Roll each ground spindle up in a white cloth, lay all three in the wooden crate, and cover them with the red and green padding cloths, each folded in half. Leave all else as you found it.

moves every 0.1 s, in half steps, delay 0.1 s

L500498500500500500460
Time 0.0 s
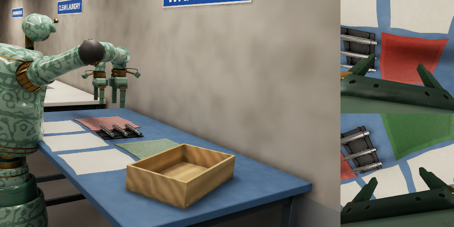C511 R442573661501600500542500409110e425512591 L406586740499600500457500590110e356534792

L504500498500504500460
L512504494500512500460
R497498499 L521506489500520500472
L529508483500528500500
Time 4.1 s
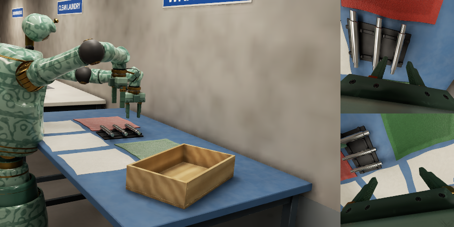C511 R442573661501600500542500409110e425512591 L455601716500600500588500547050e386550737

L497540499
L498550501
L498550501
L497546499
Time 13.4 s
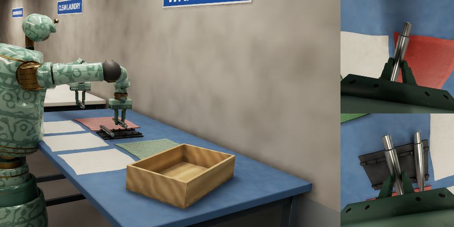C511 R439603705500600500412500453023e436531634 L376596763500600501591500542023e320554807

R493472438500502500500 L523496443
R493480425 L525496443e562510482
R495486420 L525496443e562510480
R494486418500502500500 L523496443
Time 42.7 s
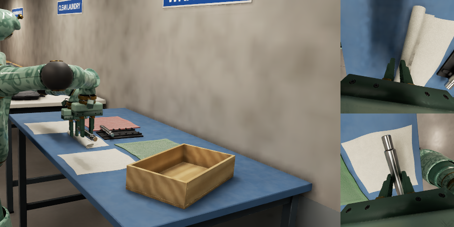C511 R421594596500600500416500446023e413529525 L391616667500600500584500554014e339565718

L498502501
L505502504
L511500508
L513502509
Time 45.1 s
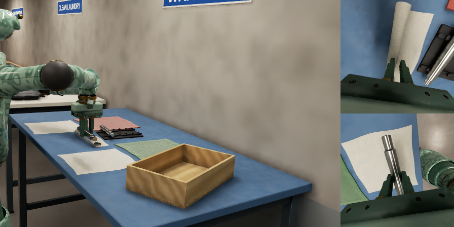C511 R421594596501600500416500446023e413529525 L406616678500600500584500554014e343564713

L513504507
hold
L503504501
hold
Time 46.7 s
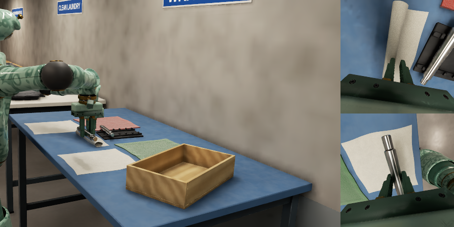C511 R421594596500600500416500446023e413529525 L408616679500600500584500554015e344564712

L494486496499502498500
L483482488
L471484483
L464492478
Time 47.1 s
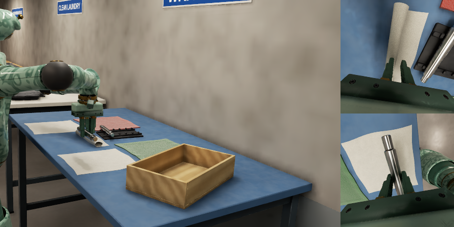C511 R421594596500600500416500446023e413529525 L406613677501600500585500553019e343563715

L461498477
L467506479
L477514485
L487518491
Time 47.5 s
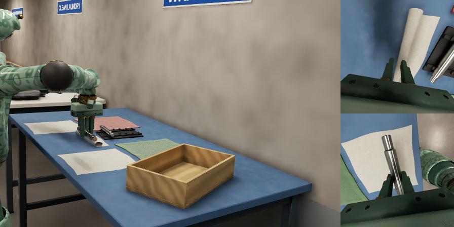C511 R421594596500600500416500446023e413529525 L399614673501600500585499553019e341563717

L494518496
L497510499
hold
hold
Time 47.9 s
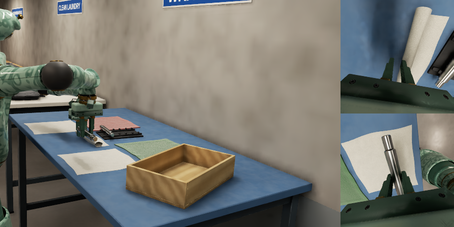C511 R421594596500600500416500446023e413529525 L398616672500600500585500553019e341565717

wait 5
L498502501
L500502500
L505500504
L511500508
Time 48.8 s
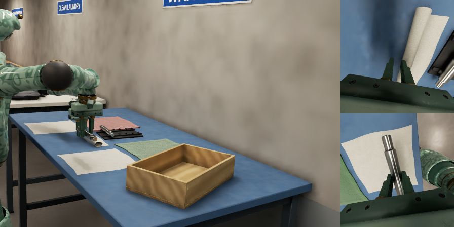C511 R421594596501600500416501446023e413529525 L398616672500600500585500553018e341565716

L513500509
L513502509
L513502509
L514504511
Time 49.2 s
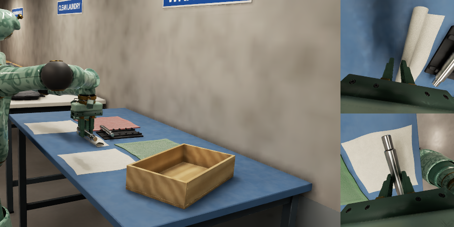C511 R421594596501600500416501446023e413529525 L401616674500600500585500553018e342564715

L513504509
L513504507
L513504507
L513504509
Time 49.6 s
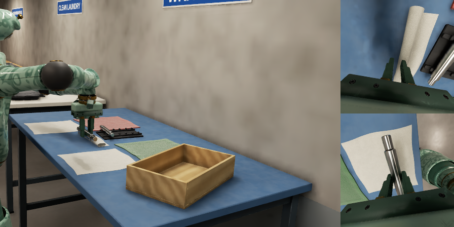C511 R421594596501600500416500446023e413529525 L404616676501600500585500553019e343564714

L513504509
L513504509
L513504507
L513504507
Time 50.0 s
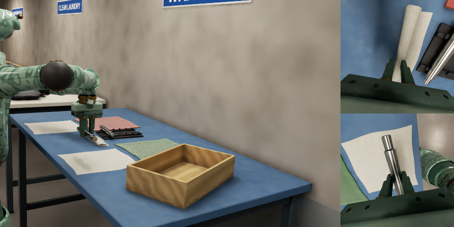C511 R421594596501600500416501446023e413529525 L407616678500600500585500553019e344564713

L513506507
L513506509
L513504507
L513500507
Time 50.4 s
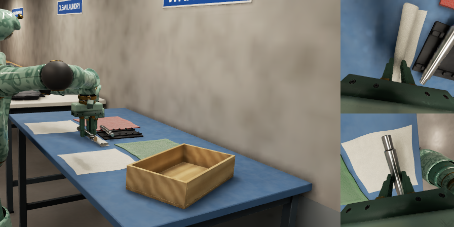C511 R421594596500600500416500446023e413529525 L410616679500600500585500553019e345564712

L513498507
L513500509
L513502509
L514502511
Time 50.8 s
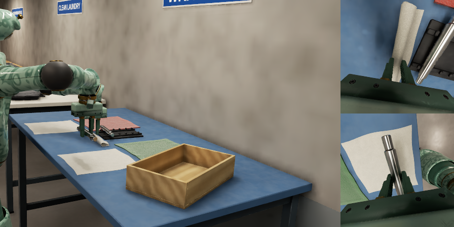C511 R421594596501600500416501446023e413529525 L412616681500600500585500553019e346563710

L516502510
L515502508
L513502509
L513502509
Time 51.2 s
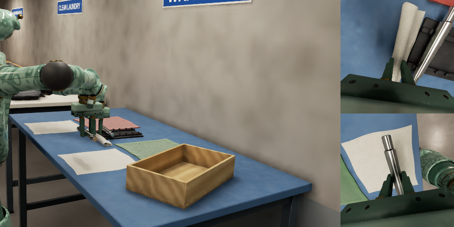C511 R421594596501600500416501446023e413529525 L415616683500600500585500553019e348563708

L514502511
L514504511
L514504511
L512504510
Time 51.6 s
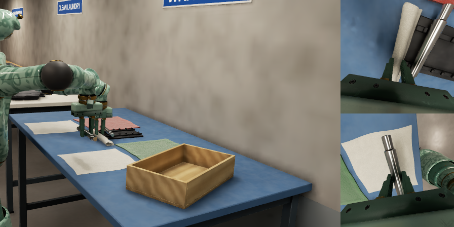C511 R421594596501600500416501446023e413529525 L418616684500600500585500553020e349562705

hold
hold
L502506504
hold
hold
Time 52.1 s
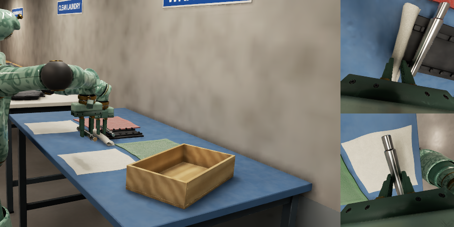C511 R421594596501600500416501446023e413529525 L419616685500600500585500553020e350562705

L498506501
L492504497
L483504493
L478502489
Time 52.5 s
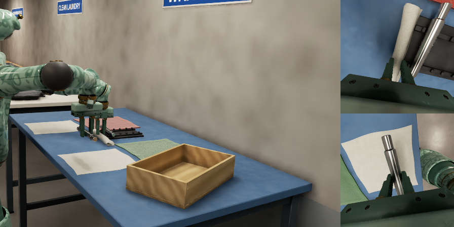C511 R421594596500600500416500446023e413529525 L418617684500600500585500553019e349563706

L476502488
L476504488
L476506488
L476506488
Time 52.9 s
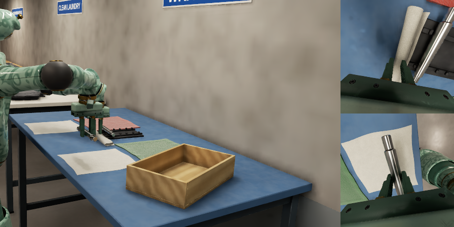C511 R421594596500600500416501446023e413529525 L414616682501600500585499553019e346563710

L475506486
L476504488
L476504488
L476504488
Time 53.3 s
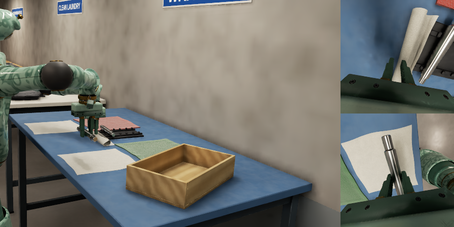C511 R421594596500600500416500446023e413529525 L409616679501600500585499553019e344564712

L478504489
L486504494
hold
hold
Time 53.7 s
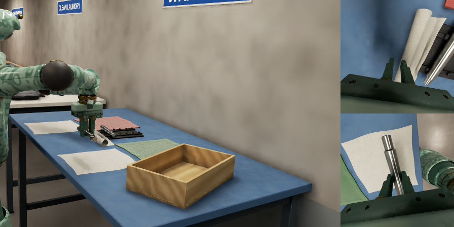C511 R421594596500600500416500446023e413529525 L407616678501600500585499553019e343564714

hold
hold
hold
hold
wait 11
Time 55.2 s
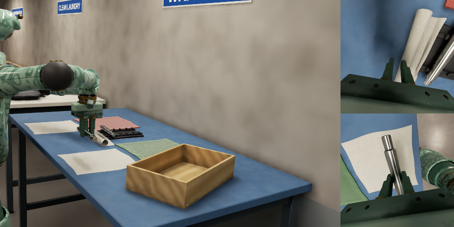C511 R421594596500600500416500446023e413529525 L407616678501600500585500553019e343564714

hold
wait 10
L499492498500500500527
L499486498
L503482501498498501500
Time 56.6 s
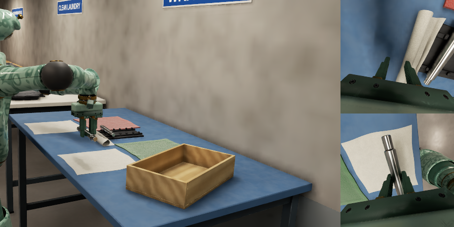C511 R421594596500600500416500446023e413529525 L407615678500600500585500553046e343563714

L506480504
L513484507
L517494512501500502500
L518502513
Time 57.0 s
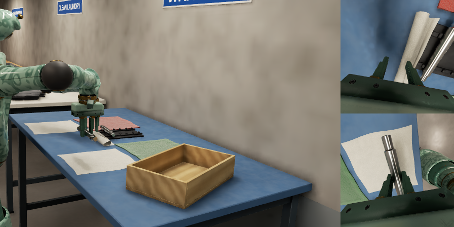C511 R421594596501600500416500446023e413529525 L409612679499600499584501554046e345561712

L517508512
L509516504
L503522501501502497500
L498526501
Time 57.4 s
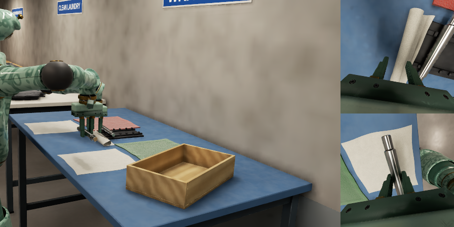C511 R421594596500600500416500446023e413529525 L412616681499600500585501553046e346563710

L498524501500502500500
L498518501
L497516499
hold
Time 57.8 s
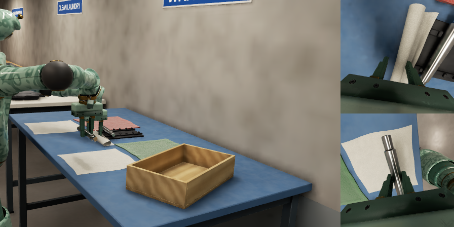C511 R421594596500600500416500446023e413529525 L412620681499600500585501552046e345565710

hold
hold
hold
L500498500500500500460
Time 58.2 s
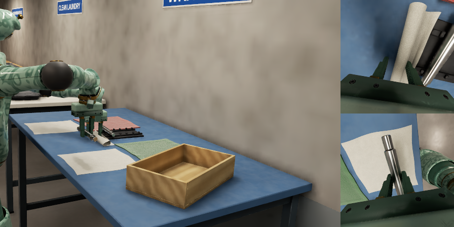C511 R421594596500600500416500446023e413529525 L412620681499600500585501552046e345566710

L500498500500500500460
L497498499499500498460
L497500499499500498490
L497500499500500500490
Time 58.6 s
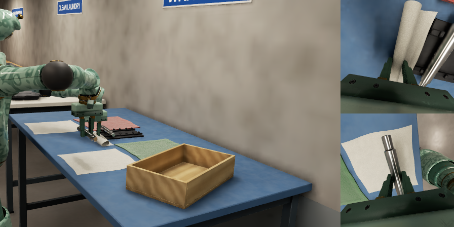C511 R421594596500600500416500446023e413529525 L412620681500600500585500552026e345566710

L497500499500500500490
hold
hold
hold
hold
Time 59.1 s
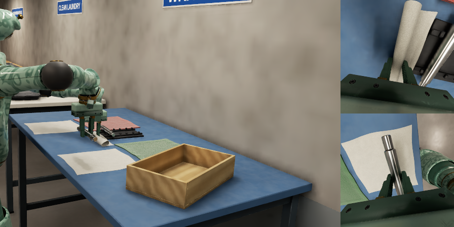C511 R421594596500600500416500446023e413529525 L412620681500600500585500552026e345566710

L493496495
L484494490501502502500
L477494485501500502500
L470494481
L467494479
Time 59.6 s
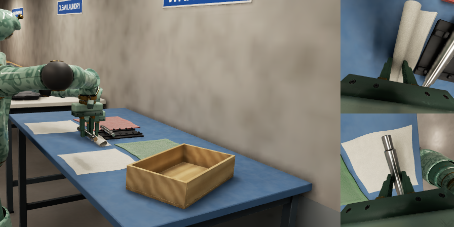C511 R421594596500600500416500446023e413529525 L408620679499600500585500552026e344566712

L465496480500498500500
L468496481
L473496482
L478500489
